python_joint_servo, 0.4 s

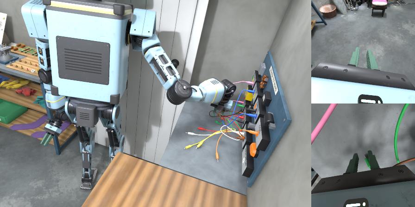R joints -38 33 65 85 58 -85 -36, 4 -726 835, 8 -3 -100, -30 -95 0, 29. L joints 19 14 -117 28 92 -58 0, -120 326 504, -80 26 -55, 42 89 -20, 22. Torso joints 510. Base. Camera -1047 -377 1598, 82 2 -58, 10 -99 11
right.servo_j([-0.667, 0.584, 1.141, 1.482, 1.020, -1.480, -0.637])
right.gripper.move(0.029)
left.servo_j([0.324, 0.239, -2.047, 0.481, 1.599, -1.011, 0.000])
left.gripper.move(0.022)
torso.move(0.510)
base.move(0.000, 0.000, 0.000)

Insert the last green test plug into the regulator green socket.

right.servo_j([-0.694, 0.548, 1.162, 1.452, 1.031, -1.453, -0.702])
